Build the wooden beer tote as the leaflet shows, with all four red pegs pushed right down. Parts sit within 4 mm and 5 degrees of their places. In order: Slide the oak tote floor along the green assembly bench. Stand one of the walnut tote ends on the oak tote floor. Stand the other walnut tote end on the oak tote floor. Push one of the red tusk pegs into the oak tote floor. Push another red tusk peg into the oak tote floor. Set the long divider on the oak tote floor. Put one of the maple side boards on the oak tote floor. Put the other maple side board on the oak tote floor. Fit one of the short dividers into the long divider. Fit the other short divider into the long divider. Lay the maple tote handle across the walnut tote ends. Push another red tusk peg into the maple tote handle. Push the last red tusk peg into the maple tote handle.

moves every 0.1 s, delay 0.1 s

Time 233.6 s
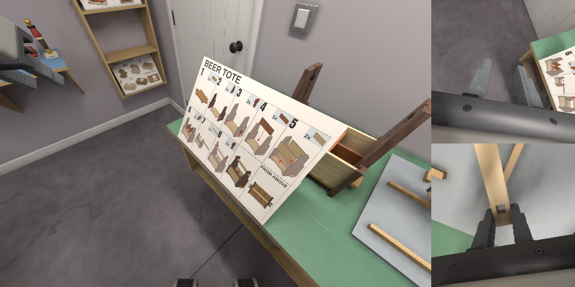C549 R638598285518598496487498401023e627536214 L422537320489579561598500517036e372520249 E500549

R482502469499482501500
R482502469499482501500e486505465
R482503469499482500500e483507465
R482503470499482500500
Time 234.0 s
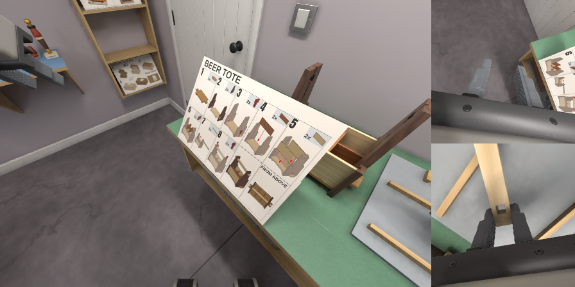C549 R630599272518598500515497401023e621538198 L422537320489579561598500517036e372520249 E500549

R481502470499482500500
R482501470499482500500
R485500472499482500500
R489497476499482500500e477495472
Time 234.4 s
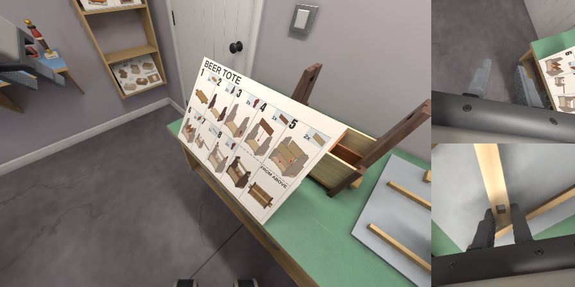C549 R622601260517598503539496408023e614537187 L422537320489579561598500517036e372520249 E500549

R496493483500482500500
R503489489500482500500
R509485495500482500500
R513483498500482500500
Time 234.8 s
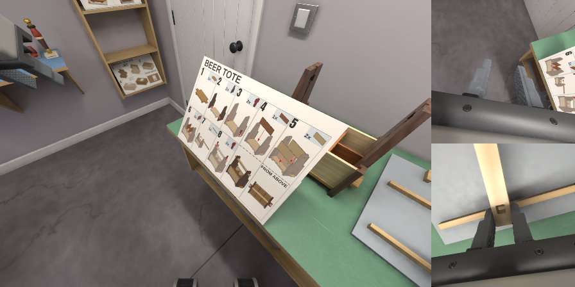C549 R621596252515599508566496425023e604532176 L422536320489579561598500517036e372520249 E500549

R514482499500482500500e496495496
R514482499500482500500e497497497
R514481498500482500500e497499497
R514481498500482501500
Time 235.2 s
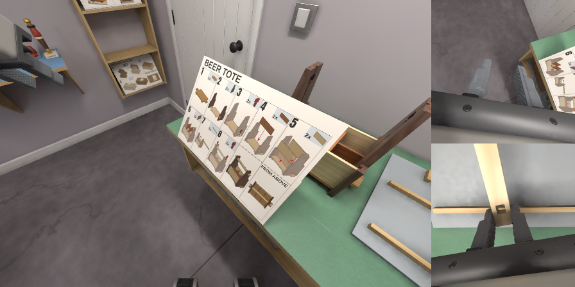C549 R626589251512599511582496443023e603530175 L422536320489579561598500517036e372520249 E500549

R513482499501481501500
R513482499501481500500
R514482499501482500500
R514482499500482500500
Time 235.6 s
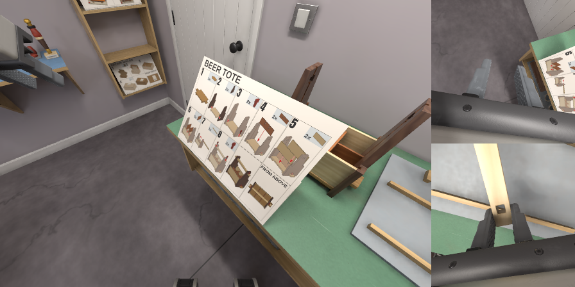C549 R633580251507599515596498472023e603529175 L422537320489579561598500517036e372520249 E500549

R514482499500482500500e505500503
R513482498500482500500e506503505
R513482498501482500500e507501506
R513482499501482500500
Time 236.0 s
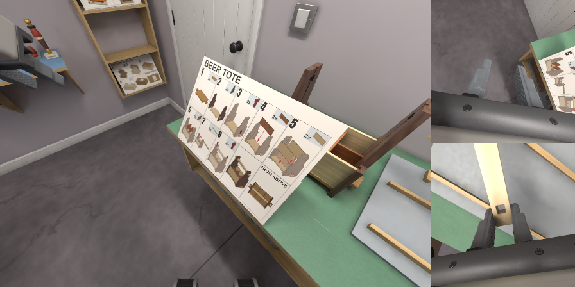C549 R638574250502599516600498496023e605529177 L422537320489579561598500517036e372520249 E500549

R513482499500482500500
R514482498500482500500
R514482498500481501500
R513482498500481501500
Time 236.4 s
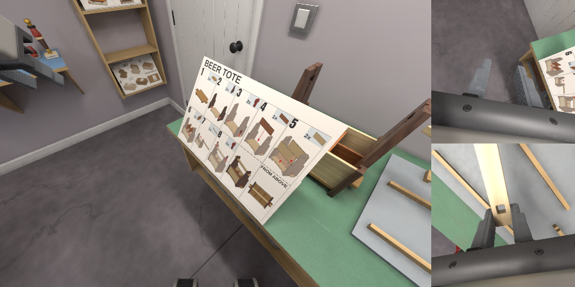C549 R645564249496599516596499528023e610527182 L422537320489579561598500517036e372520249 E500549

R513482498501482500500
R513482498501483500500
R512484498500484500500e506486509
R510487499500486500500e504480508
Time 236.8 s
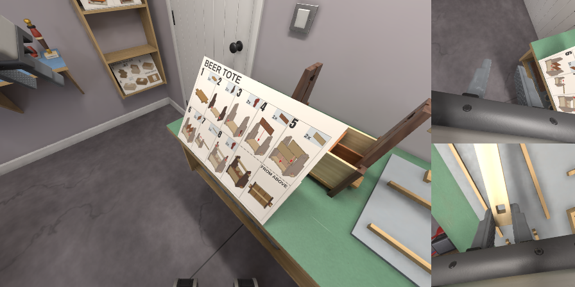C549 R650557248491599515585500553023e613523186 L422536320489579561598500517036e372520249 E500549

R504491502500490500500e502485505
R499495506501494500500e502492504
R495499508e501497502
R493501508e501498502
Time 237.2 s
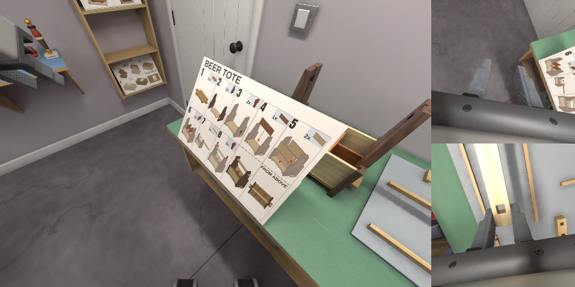C549 R652554249489599513577500564023e614518188 L422537320489579561598500517036e372520249 E500549

R495501506
hold
hold
hold
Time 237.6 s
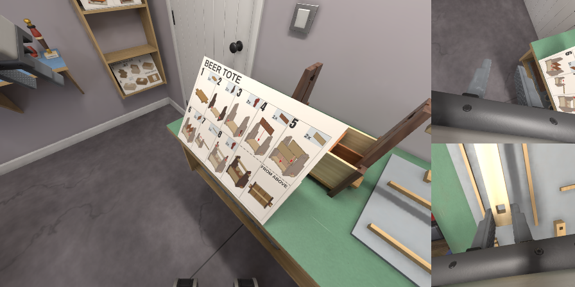C549 R650554251489599514577499564023e614518188 L422536320489579561598500517036e372520249 E500549

R500500500500500501500
hold
R498499502
R496498504500499500500
R495498505
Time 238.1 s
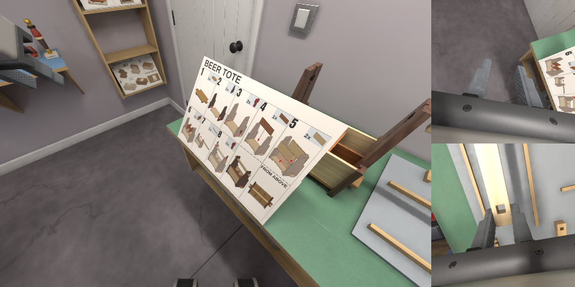C549 R650554252489598513577500564023e614518188 L422536320489579561598500517036e372520249 E500549

R496499505
R498499503
hold
hold
